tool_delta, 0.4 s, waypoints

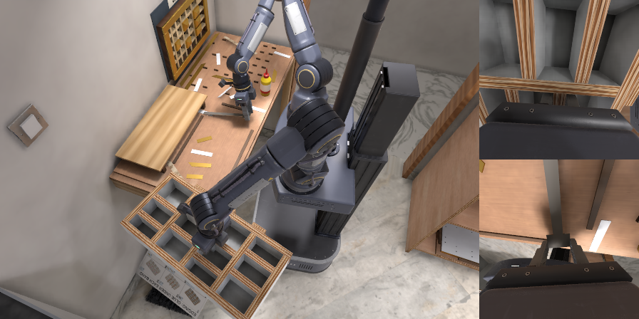R 23 999 912, 19 95 -26, 28 20 94, 43. L -86 904 321, 0 100 0, 59 0 80, 18. Base. Camera 1879, -1 83 56, 100 2 0

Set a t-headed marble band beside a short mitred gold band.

R474519504497496488490 L501500495501502500482 B500500500
